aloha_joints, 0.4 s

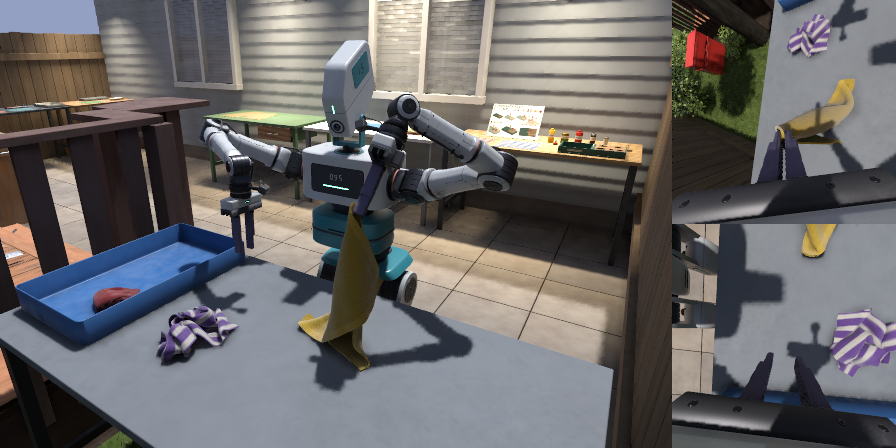R joints 125 42 -116 114 -69 77 -25, 411 -170 159, 4 2 -100, 100 0 4, 39. L joints 134 62 -91 105 -80 92 -30, 488 293 394, 58 -10 -81, -80 -29 -53, 5. Torso joints 308. Base. Camera 1315 779 739, -77 -52 -37, -55 83 -1
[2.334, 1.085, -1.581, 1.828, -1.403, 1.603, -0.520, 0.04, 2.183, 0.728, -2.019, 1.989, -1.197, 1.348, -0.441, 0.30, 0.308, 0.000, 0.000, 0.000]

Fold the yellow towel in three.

[2.333, 1.142, -1.662, 1.805, -1.446, 1.641, -0.631, 0.00, 2.186, 0.728, -2.018, 1.988, -1.194, 1.352, -0.442, 0.30, 0.306, 0.000, 0.000, 0.000]
